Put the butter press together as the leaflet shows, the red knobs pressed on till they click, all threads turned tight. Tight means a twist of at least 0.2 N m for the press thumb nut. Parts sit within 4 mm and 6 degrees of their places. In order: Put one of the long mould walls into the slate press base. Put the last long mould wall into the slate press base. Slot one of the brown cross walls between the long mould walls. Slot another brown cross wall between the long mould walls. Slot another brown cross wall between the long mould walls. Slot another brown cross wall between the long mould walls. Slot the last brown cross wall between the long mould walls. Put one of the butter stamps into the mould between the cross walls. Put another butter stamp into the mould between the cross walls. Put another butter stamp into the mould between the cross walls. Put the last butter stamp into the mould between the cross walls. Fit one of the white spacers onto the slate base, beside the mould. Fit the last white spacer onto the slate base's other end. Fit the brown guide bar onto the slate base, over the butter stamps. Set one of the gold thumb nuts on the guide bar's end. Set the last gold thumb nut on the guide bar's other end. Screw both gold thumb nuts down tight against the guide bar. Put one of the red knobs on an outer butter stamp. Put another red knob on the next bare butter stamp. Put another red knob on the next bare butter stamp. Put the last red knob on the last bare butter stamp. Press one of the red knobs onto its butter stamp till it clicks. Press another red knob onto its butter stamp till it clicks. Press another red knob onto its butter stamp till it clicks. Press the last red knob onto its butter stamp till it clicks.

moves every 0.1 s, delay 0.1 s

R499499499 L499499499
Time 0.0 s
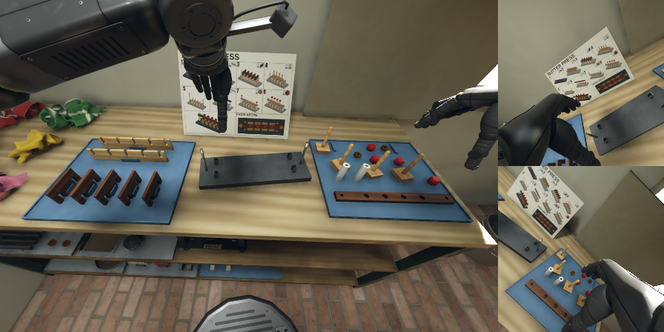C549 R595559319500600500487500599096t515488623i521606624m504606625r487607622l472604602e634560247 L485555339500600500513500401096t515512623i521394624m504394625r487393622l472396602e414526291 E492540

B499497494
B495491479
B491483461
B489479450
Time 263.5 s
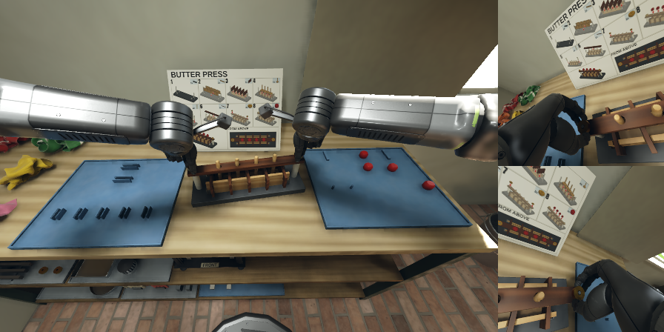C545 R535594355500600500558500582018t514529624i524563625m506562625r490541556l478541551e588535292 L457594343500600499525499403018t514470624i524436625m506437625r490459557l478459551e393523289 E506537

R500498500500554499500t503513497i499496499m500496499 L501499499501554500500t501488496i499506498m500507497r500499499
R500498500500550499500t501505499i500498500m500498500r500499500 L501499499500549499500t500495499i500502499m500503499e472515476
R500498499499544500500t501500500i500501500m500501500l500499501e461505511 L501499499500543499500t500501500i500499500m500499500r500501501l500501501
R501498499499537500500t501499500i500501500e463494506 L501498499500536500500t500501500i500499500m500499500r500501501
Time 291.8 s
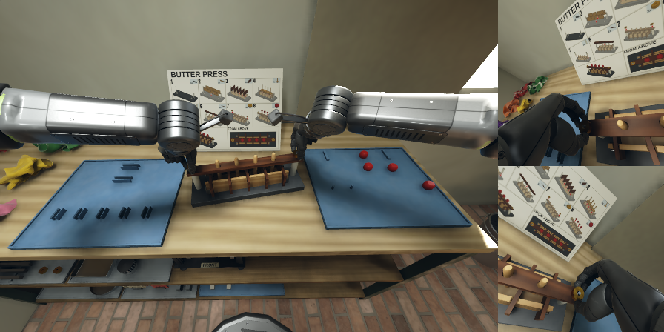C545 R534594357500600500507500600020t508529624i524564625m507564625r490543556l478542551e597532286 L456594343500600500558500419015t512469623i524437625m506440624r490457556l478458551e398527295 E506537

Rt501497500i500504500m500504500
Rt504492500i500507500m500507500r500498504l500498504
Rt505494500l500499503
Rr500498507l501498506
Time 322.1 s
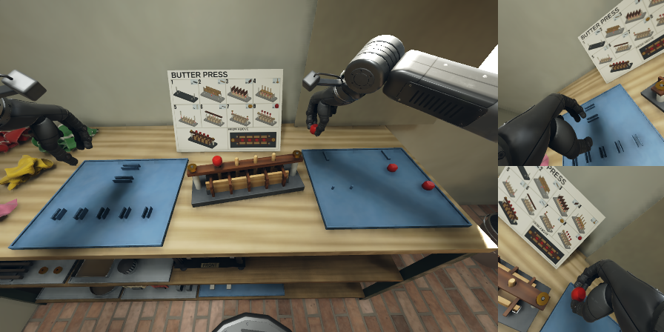C545 R540577363500600500486500599021t515527624i524562626m506564625r490542558l478541552e601537285 L404565327500600500516500401036t515479624i524428626m507428625r490460566l479461559e362549247 E506537

R445496484500498500500e472490516
R446497484e470489515
R445496484
R446499484500499500500
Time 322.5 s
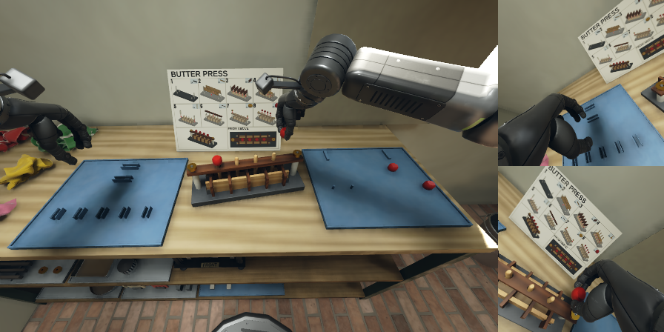C546 R517576357500600500484500599021t515527624i524562626m506564625r490542558l478541552e589533291 L404565327500600500516500401036t515479624i524428626m507428625r490460566l479461559e362548247 E506537

R446499484
R446501484500499500500
R447504484e458496511
R458513487e466499508
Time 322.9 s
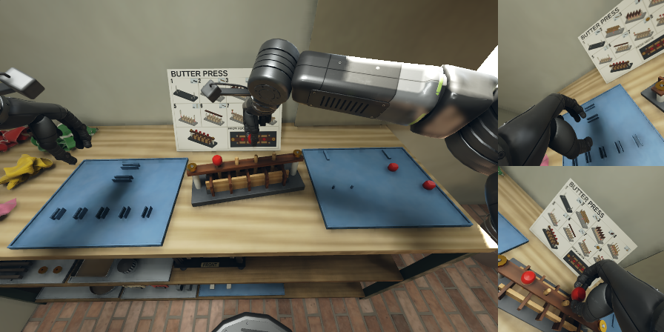C546 R494577350500600499483501599021t515527624i524562626m506564625r490542558l478541552e573531297 L404565327500600500516500401036t515479624i524428626m507428625r490460566l479461559e362548247 E506537

R477525492
R494528497
R501516499
R502505499
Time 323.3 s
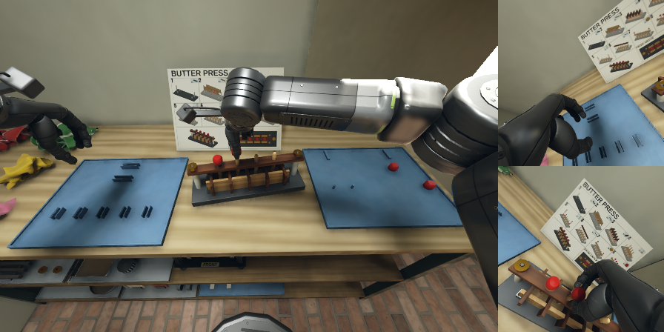C546 R488585349500600499483501599021t515527624i524562626m506564625r490542558l478541552e568534298 L405565327500600500516500401036t515479624i524428626m507428625r490460566l479461559e363548247 E506537

hold
R500499499
hold
hold
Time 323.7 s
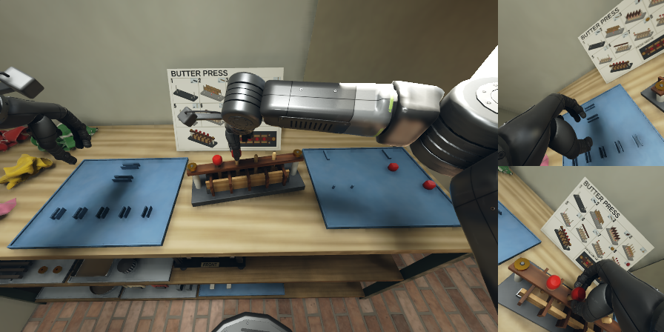C546 R488586349500600500483501599021t515527624i524562626m506564625r490542558l478541552e568535299 L404565327500600500516500401036t515479624i524428626m507428625r490460566l479461559e363548247 E506537

hold
R501500499
R501501499501500501500
R501503498
R501504498
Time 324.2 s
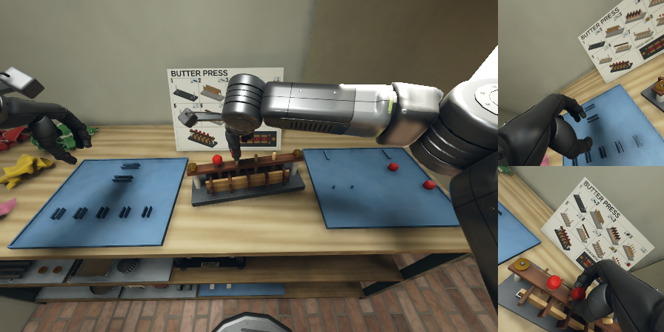C546 R488587349500600500483500599021t515527624i524562626m506564625r490542558l478541552e568535299 L404565327500600500516500401036t515479624i524428626m507428625r490460566l479461559e363548247 E506537

R501505499
R501504499
R501503499
R501501499
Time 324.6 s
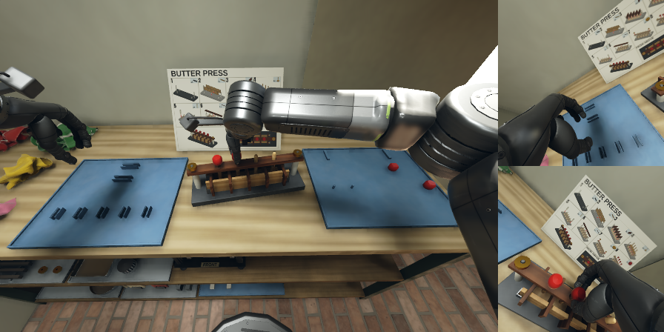C546 R488589349499600500483500599021t515527624i524562626m506564625r490542558l478541552e569537299 L404565327500600500516500401036t515479624i524428626m507428625r490460566l479461559e363548247 E506537

R501500499
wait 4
R501500499
R501501499t500506499i500497499m500498500r500501500
R501501499t500502500i500499500m500499500r500501500
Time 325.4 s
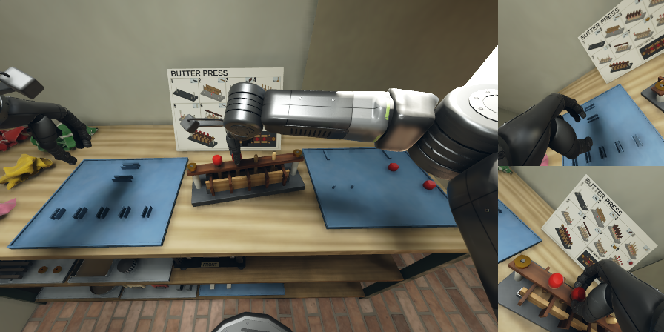C546 R488590349499600500483500599021t515527624i524562626m506564625r490542558l478541552e569537299 L404565327500600500516500401036t515479624i524428626m507428625r490460566l479461559e363548247 E506537

Rt500499500i500501500m500501500r500499500
Rt500499500i500501500r500499500
Rt500498500i500502500m500502500
Rt500498500i500503500m500503500
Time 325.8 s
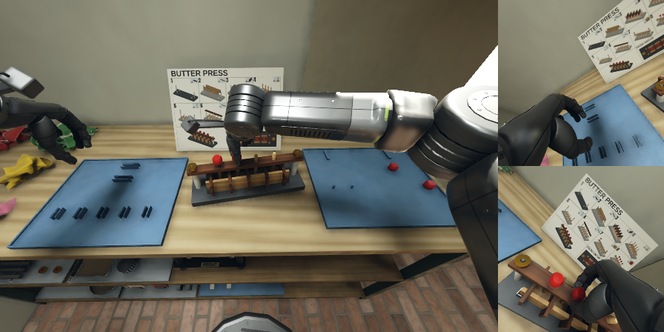C546 R488590349499600500483500599024t515525625i524563626m506565626r490541558l478541552e569537299 L404565327500600500516500401036t515479624i524428626m507428625r490460566l479461559e363548247 E506537

Rt500495500i499507500m500506500r500500501l500499501
Rt500497500i500507500r500498503l501498503
Rr500499506l501498503
Rl501498503
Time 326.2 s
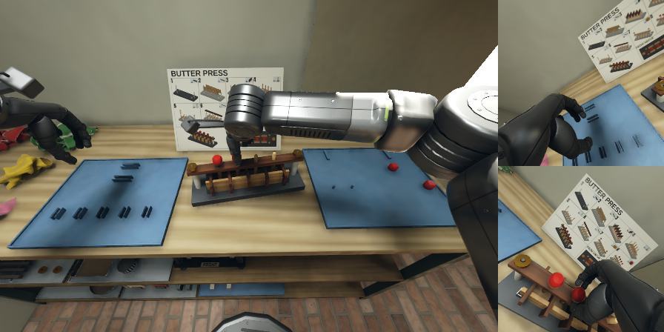C546 R488590349499600500483500599034t515522625i524570626m506571626r490540560l478540554e569537299 L404565327500600500516500401036t515479624i524428626m507428625r490460566l479461559e363548247 E506537

Rt500501500l501499503
Rr500500502l500500502
Rr500500502l500500502
Rr500500502
Rl500500502
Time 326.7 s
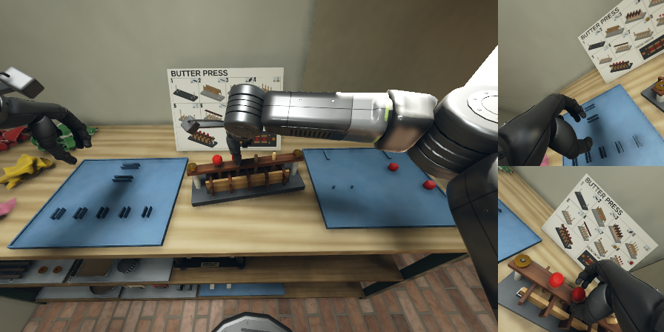C546 R488590349499600500483500599034t515522625i524571626m506572626r490540565l479538558e569537299 L404565327500600500516500401036t515479624i524428626m507428625r490460566l479461559e363548247 E506537

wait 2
R500487499
R503475499t500498500i500501500m500501500
R518467501t500495500i500505500m500505500
R536469503e527486490
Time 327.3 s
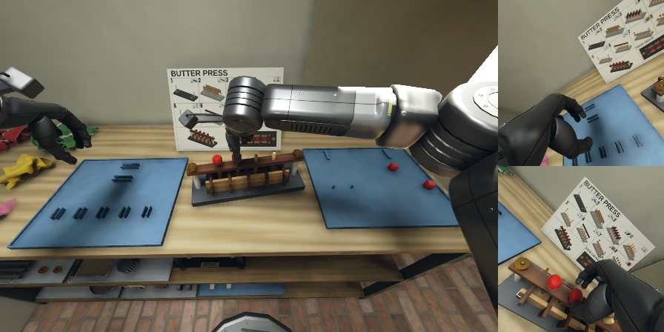C546 R489584349499600500483500599035t515522625i524572626m506572626r490540566l478539559e571534298 L404565327500600500516500401036t515479624i524428626m507428625r490460566l479461559e363548246 E506537

R550476504e538488486
R556485505
R559493505
R558496506500499500500
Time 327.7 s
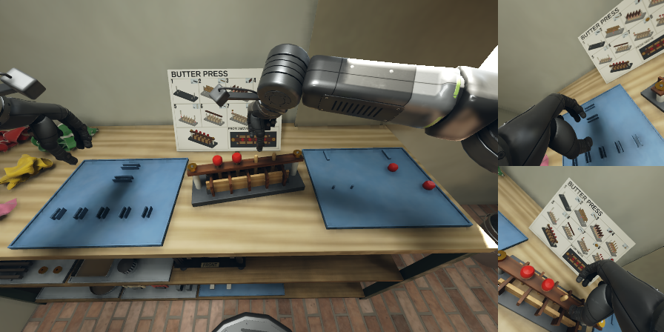C546 R509576351499600501483499599044t515518625i524576626m506576626r490540566l478539559e588532292 L405565327500600500516500401036t515479624i524428626m507428625r490460566l479461559e362548247 E506537

R557498505
R559498505e538505477
R559498505e534503476
R559499505
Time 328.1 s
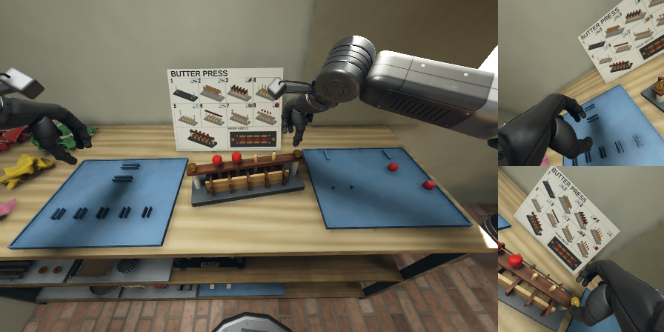C546 R532575353499600501482499598044t515518625i524576626m506576626r490540566l478539559e604535282 L404565327500600500516500401036t515479624i524428626m507428625r490460566l479461559e362548246 E506537

R558499505
R559500505
R559499506
R559499505e519507480
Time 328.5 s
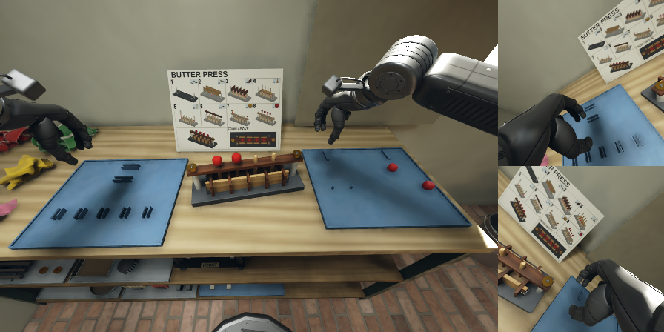C545 R556576356499600500482499598044t515518625i524576626m506576626r490540566l478539559e615539273 L404565327500600500516500401036t515479624i524428626m507428625r490460566l479461559e362549247 E506537

R559499505e517505480
R559499505500499500500e514505483
R559500505e511506487
R559500506e509506488
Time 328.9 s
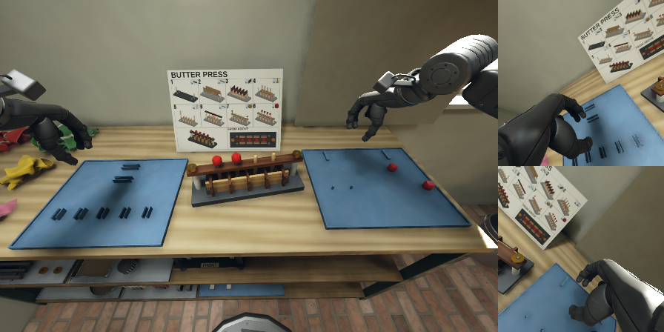C545 R580575359499600500481500598044t515518625i524576626m506576626r490540566l478539559e621542265 L404565327500600500516500401036t515479624i524428626m507428625r490460566l479461559e362549247 E506537

R558502505
R558504505
R557510504
R555515505
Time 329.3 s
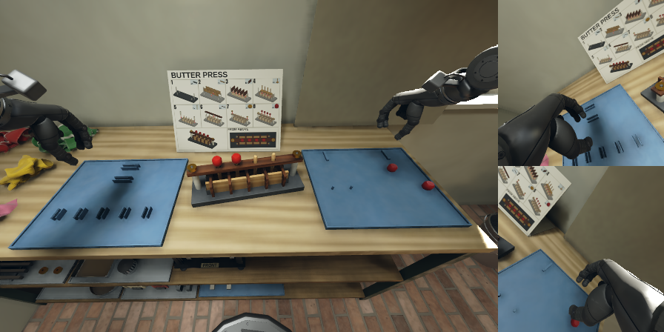C545 R604577361499600500481500598044t515518625i524576626m506576626r490540566l478539559e623545263 L404565327500600500516500401036t515479624i524428626m507428625r490460566l479461559e362549247 E506537

R548525505500500499500
R539535503
R522546501e501516500
R510553500e502517498
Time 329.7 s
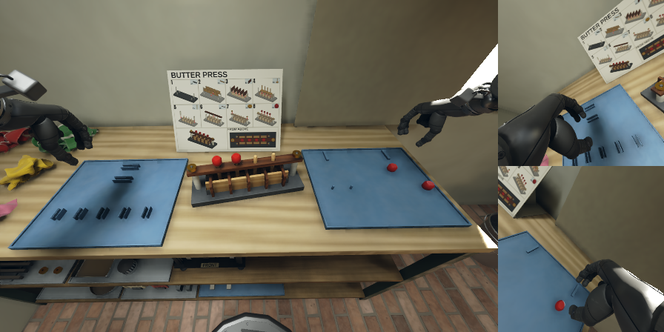C545 R622589363499600500481500598044t515518625i524576626m506576626r490540566l478539559e623551263 L404565327500600500516500401036t515479624i524428626m507428625r490460566l479461559e362549247 E506537

R501550499
R500542499
R499524499
R500510499
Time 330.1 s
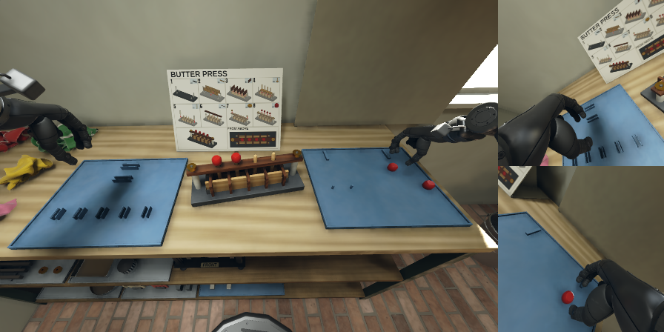C545 R623609363500600500481500598044t515518625i524576626m506576626r490540566l478539559e623557263 L404565327500600500516500401036t515479624i524428626m507428625r490460566l479461559e362549247 E506537

R500500499
hold
hold
hold
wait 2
